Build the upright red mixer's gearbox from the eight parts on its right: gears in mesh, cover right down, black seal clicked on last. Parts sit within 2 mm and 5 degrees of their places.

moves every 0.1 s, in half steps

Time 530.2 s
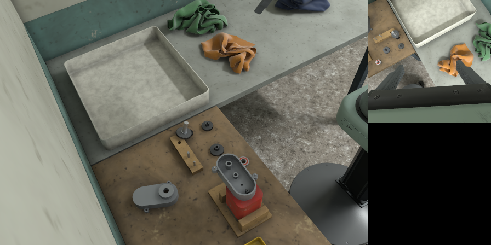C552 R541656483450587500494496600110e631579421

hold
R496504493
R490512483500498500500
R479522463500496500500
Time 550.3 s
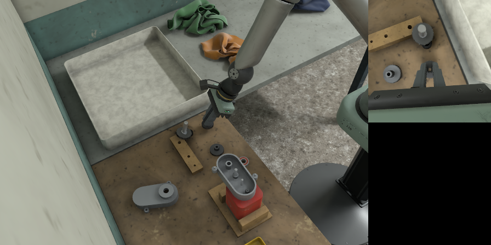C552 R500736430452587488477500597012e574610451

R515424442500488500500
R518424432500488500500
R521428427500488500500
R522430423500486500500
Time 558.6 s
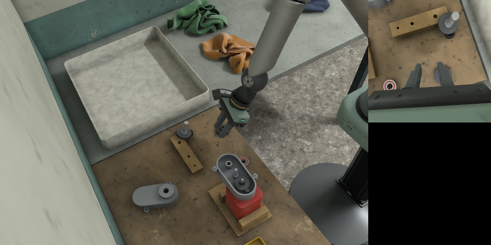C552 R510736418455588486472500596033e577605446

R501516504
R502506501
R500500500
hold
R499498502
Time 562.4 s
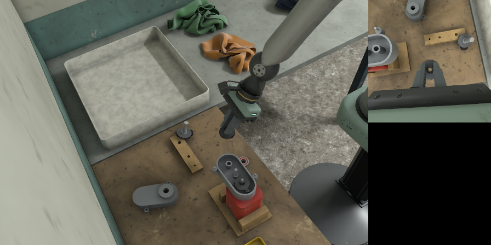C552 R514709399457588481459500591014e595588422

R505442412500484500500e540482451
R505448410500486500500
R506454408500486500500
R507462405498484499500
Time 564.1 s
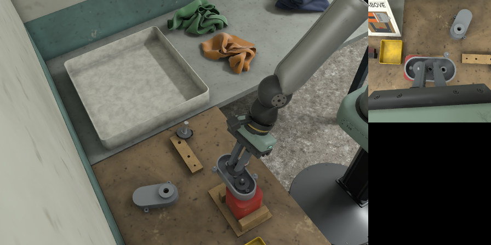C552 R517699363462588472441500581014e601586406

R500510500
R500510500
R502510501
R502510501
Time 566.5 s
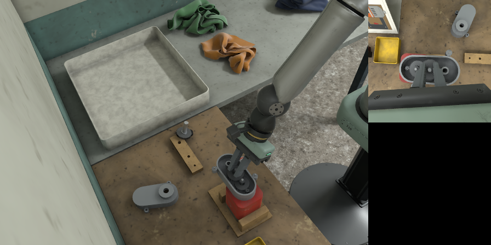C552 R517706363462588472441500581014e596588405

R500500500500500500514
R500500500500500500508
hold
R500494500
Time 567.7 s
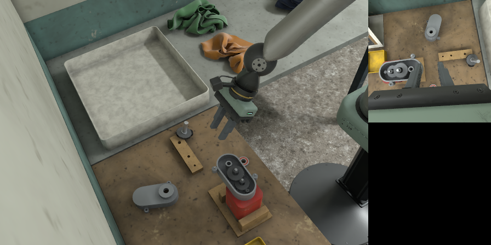C552 R506691388454586475457503590033e603585413

R457512592495518503500
R456522588495518505500
R456532588495518505500
R459544584495518503500e453526554
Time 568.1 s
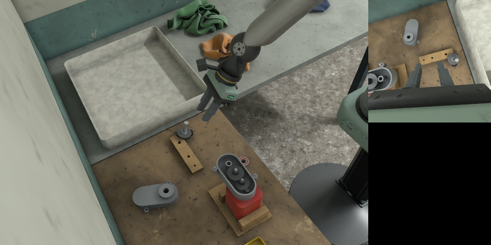C552 R496697408449583478469506595033e595588420

R459552576495518503500
R461562570495518505500
R461570562495518505500
R464576548495518503500
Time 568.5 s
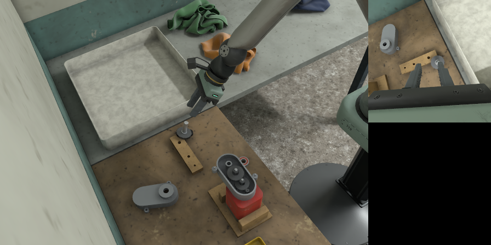C552 R488710422445581482481509598033e583597436

R468580533497518503500
R475566518497514503500
R484544506497508503500
R493524496
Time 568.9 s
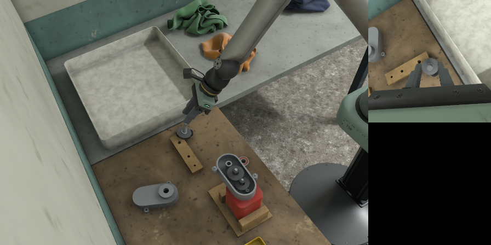C552 R483725426442580486491511599033e575610452

R499510498
hold
hold
R500504500
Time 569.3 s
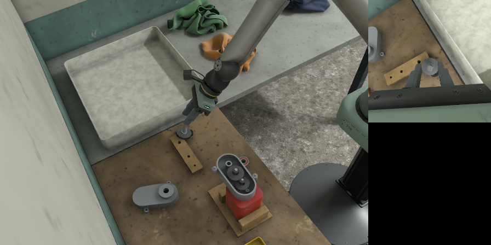C552 R483726426441580486491511599033e574611454

R495518497
R491534494
R491538494498502499500
R493528496
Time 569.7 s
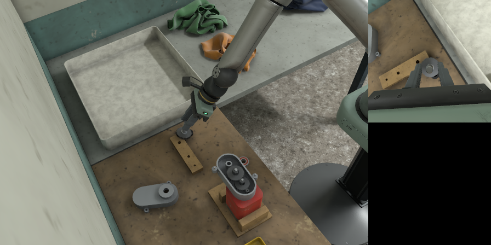C552 R481732425441580485492512599033e571617458

R497516497
R498508499
hold
hold
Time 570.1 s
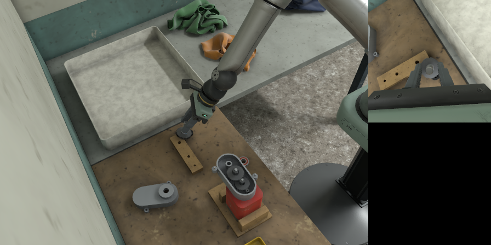C552 R481734425441580486492512599033e570619459

R500500500500500500467
hold
hold
hold
R500498500
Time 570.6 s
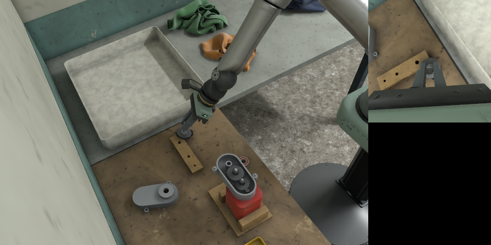C552 R481734425441580486492512599014e570619459

R502486499500498500500
R508470494502496501500
R516452477505492497500
R525438459506488493500
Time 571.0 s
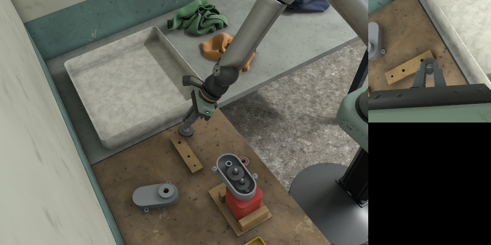C552 R483726421444581484487510599014e572612452

R531428446506486493500
R534426441506484493500e543426362
R535428437506484493500
R538432436508484494500
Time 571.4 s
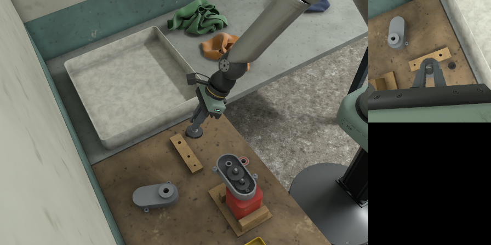C552 R490713410449584482477507597014e581596424

R539436432508484492500
R539440430506484491500
R540446426506484493500
R545450425508484494500
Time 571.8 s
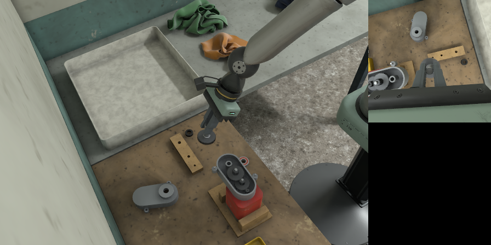C552 R499699394456588480466504594014e594589408

R546458421508484492500
R544464419506484491500
R541476422506486493500
R539490430505488495500
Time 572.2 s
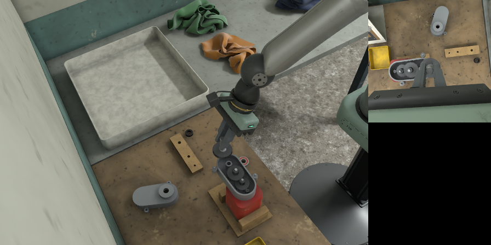C552 R510691375464591481454500589014e603586401

R526506455503490497500
R510516484
R501514498
hold
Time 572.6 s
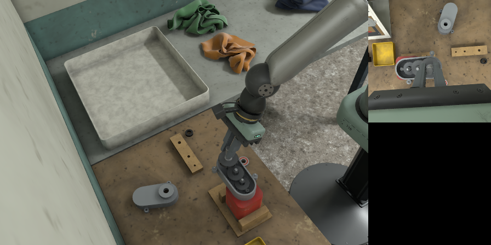C552 R512694371466592481451500587014e603586399

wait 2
R502500501
R502502499
R502506499502498501500
R502508501
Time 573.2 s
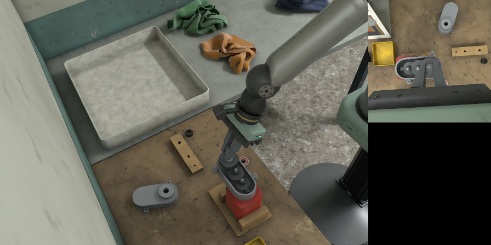C552 R513695371466592481451500587014e603586398

R499508502
R500508500
R502510501
R500510500
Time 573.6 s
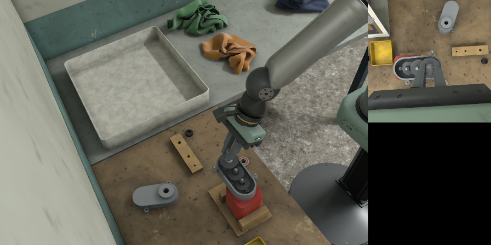C552 R513697371466592481450499587014e602587398

R500508500
R500508500
R500506500
R500502500
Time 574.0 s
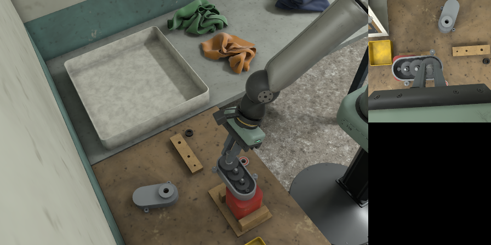C552 R513699371466592481450500587014e601587398

hold
hold
R500498500
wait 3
R500500500500500500515
hold
hold
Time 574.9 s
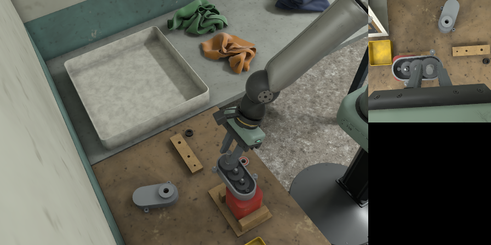C552 R513699371466592481450499587029e601587398

hold
R500496500
R500484500
R503468505
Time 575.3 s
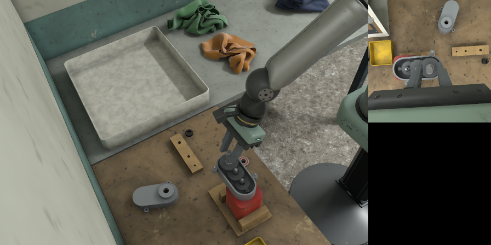C552 R513696371466592481450499587029e602587398

R513450514498502499500
R526460528
R538506543499504502500
R542552553499506504524
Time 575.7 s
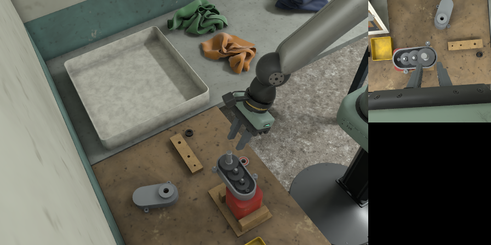C552 R519694378464591481453500588030e609584403

R538574551499504504500
R532576544499504502500
R521566530
R513554522499502502500
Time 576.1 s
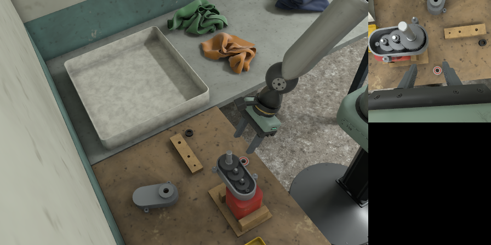C552 R525707386463591481455500589053e604585406

R509552519
R507548519499502502500
R505544514
R503540511
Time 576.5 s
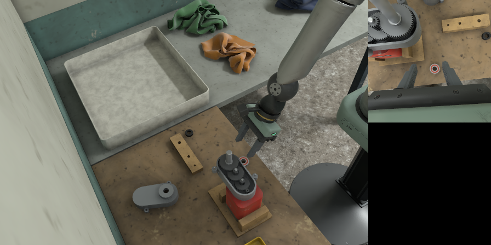C552 R527718390461590482456499590053e594588417

R502538509498502501500
R501538511
R499554512498502501500
R497576510499502504500
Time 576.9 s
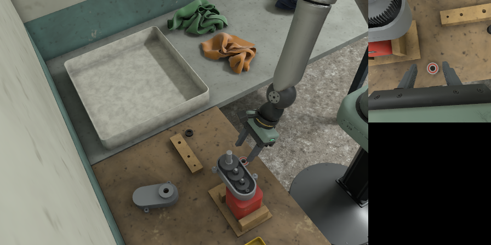C552 R527728392460590481457500590053e582597435

R496568509497504503500
R499542504
R502522501
hold
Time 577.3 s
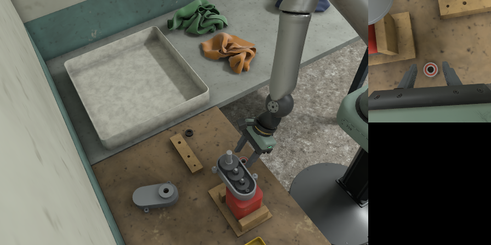C552 R527739394459589481459500591053e572609446

hold
hold
R500512500
R500524500
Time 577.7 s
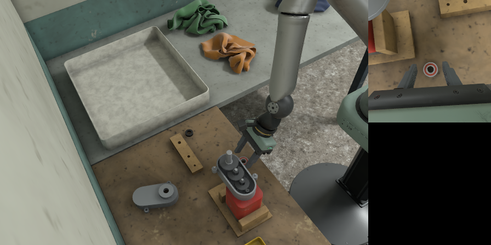C552 R527740394458589481459500591053e571610447

R498526499
R500520500502500501500
R500512500
hold
